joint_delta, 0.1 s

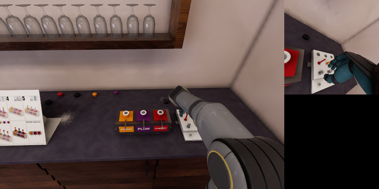R joints -1 1 0 115 -43 44 70, 475 -72 170, 0 -6 -100, 71 -70 4, 22, tips 13 23 104, 18 57 105, 3 59 105. Torso joints 578. Base. Camera 25 155 662, 78 -3 -63, -4 -100 0

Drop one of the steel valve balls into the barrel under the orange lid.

R528537467560438440618499t500498500i500501500m500498500
